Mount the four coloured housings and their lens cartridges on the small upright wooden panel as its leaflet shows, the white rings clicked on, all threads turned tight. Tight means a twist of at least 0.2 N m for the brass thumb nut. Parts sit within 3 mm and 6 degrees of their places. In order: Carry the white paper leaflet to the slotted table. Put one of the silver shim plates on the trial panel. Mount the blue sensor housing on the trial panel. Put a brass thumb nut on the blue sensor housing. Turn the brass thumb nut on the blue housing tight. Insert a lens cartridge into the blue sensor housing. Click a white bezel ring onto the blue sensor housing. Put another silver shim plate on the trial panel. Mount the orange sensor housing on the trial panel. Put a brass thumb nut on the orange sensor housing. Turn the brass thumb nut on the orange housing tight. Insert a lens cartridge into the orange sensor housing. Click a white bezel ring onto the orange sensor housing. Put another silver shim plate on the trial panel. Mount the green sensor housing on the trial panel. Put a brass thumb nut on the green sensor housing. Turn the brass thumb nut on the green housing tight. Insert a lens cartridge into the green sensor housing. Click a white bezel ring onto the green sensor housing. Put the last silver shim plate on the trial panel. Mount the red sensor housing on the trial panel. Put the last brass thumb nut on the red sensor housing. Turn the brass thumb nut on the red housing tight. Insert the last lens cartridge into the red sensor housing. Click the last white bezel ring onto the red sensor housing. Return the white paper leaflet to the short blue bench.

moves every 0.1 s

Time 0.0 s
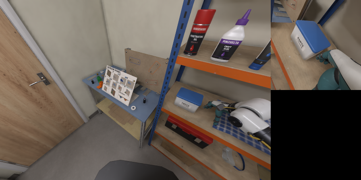C541 R611613329500600500513500599096t515488623i521606624m504606625r487607622l472604602e620577226 E507541

R499499501
E490500
E465501
E431501
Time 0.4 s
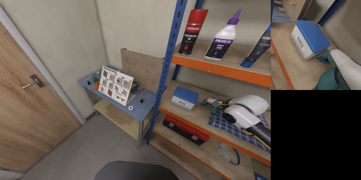C541 R604613337500600500505500600096t515488623i521606624m504606625r487607622l472604602e620577235 E503541

E401502
E386502
E391502
R498498500 E416501
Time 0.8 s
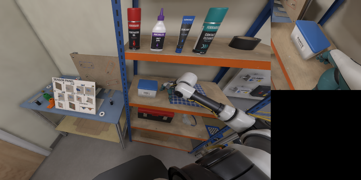C542 R546613373500600500461500592096t515488623i521606624m504606625r487607622l472604602e606577288 E477542

hold
hold
hold
hold
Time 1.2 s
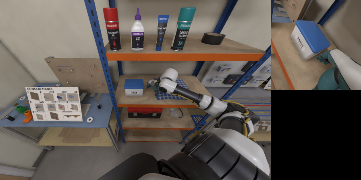C542 R529613378500600500450500587096t515488623i521606624m504606625r487607622l472604602e598576300 E470542

hold
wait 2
B499501500
B497506500
B494513500
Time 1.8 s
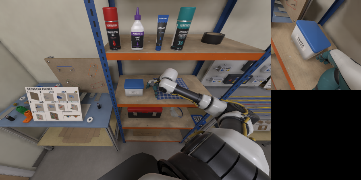C542 R528614377500600500450500587096t515488623i521606624m504606625r487607622l472604602e598576300 E470542

B490521501
B486528501
B483535501
R498498498 B480541501
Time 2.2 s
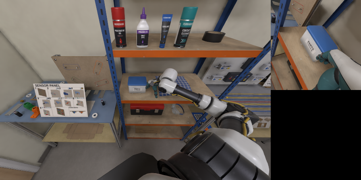C542 R528613377500600500450500587096t515488623i521606624m504606625r487607622l472604602e599577302 E470542

B478545501
B476549501
B475552501
B474553501
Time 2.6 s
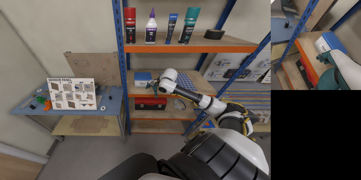C542 R528613378500600500450500587096t515488623i521606624m504606625r487607622l472604602e597577300 E470542

B474553501
B474552501
B475551501
B477547501
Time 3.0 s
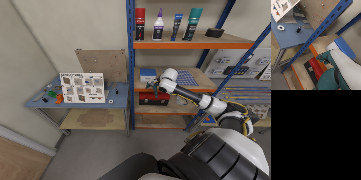C542 R529613378500600500450500587096t515488623i521606624m504606625r487607622l472604602e600577303 E470542

B479543501
B482537501
B485531501
B489524500
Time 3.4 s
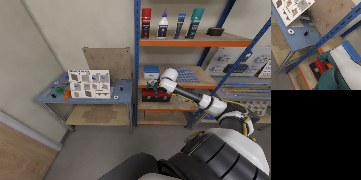C542 R529613379500600500450500587096t515488623i521606624m504606625r487607622l472604602e600576303 E470542

B492516500
B496508500
B500502503
B507498510
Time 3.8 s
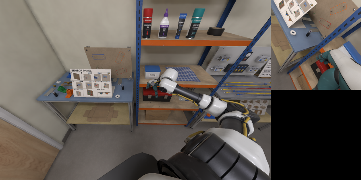C542 R529613379500600500450500587096t515488623i521606624m504606625r487607622l472604602e599576301 E470542

B514496519
B521495529
B527494538
B533492546
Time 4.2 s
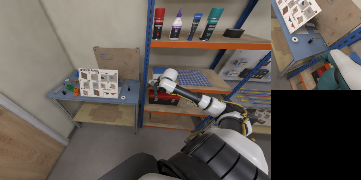C542 R529613378500600500450500587096t515488623i521606624m504606625r487607622l472604602e599577298 E470542

B538491554
B543491560
B547490565
B550490570
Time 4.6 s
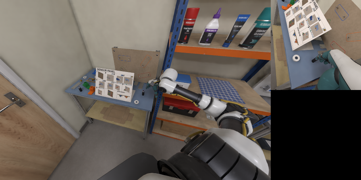C542 R528613378500600500450500587096t515488623i521606624m504606625r487607622l472604602e599577296 E470542

B551490572
B552490573
B553489573
B551490571
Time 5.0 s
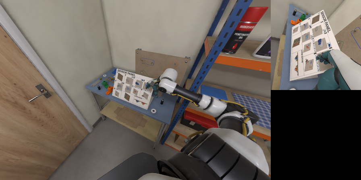C542 R528613378500600500450500587096t515488623i521606624m504606625r487607622l472604602e600577295 E470542

B549490569
B546491565
B542491558
B537492552
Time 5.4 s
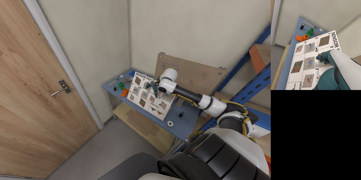C542 R528613377500600500450500587096t515488623i521606624m504606625r487607622l472604602e600577296 E470542

B531493545
B526494536
B520495527
B512497517
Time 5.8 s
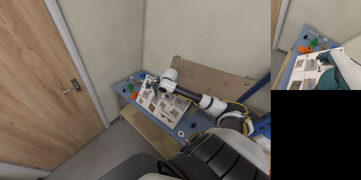C542 R529613377500600500450500587096t515488623i521606624m504606625r487607622l472604602e599576298 E470542

B505499508
hold
hold
hold
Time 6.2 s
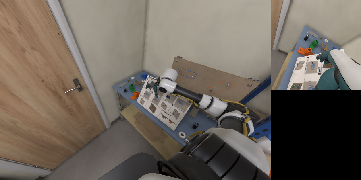C542 R529613378500600500450500587096t515488623i521606624m504606625r487607622l472604602e598576301 E470542

hold
hold
hold
hold
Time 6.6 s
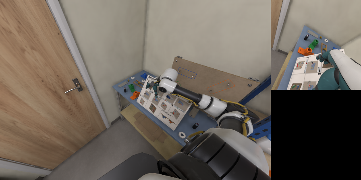C542 R529613378500600500450500587096t515488623i521606624m504606625r487607622l472604602e598577300 E470542

hold
hold
Rr500499500
Ri501500500m501500500r500482501l500495503
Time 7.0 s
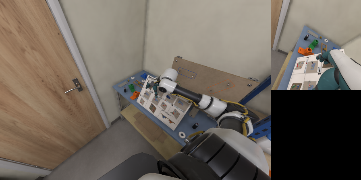C542 R529613378500600500450500587096t515488623i521606624m504606625r487605622l472604602e598577301 E470542

Ri502500500r501452490l503467506
Ri502500500m502500500r502438461l507440489
Rr502458450l507444460
Rr501484463l502472455
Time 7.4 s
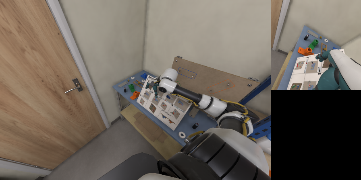C542 R529613378500600500450500587096t515488623i523606624m506606625r489542586l478543590e598577301 E470542

Rr501498481
Rl500502491
Rr500500495l501500496
R500499500
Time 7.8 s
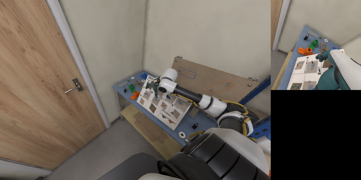C542 R529613378500600500450500587096t515488623i523606624m506606625r490540567l479539561e598577301 E470542

R504498501498502499500
R511496503495504498500
R517494504493506497500
R524491505491509496500
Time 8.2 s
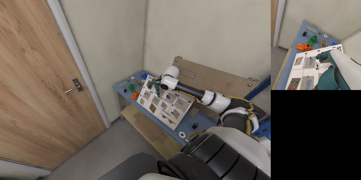C542 R534612379502600493455507589096t515488623i523606624m506606625r490540566l479539560e599571302 E470542

R529487505490511495500
R533481506489513495500e505454507
R534475506489515495500e503448504
R533470505490516495500e500447504
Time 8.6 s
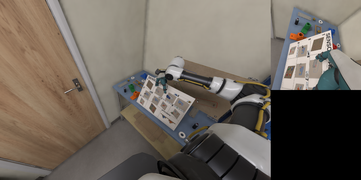C542 R547605381506597478474523594096t515488623i523606624m506606625r490540566l479539560e601553304 E470542

R529467503491516495500
R525465502492516496500
R520465501494515497500
R516468500495513498500
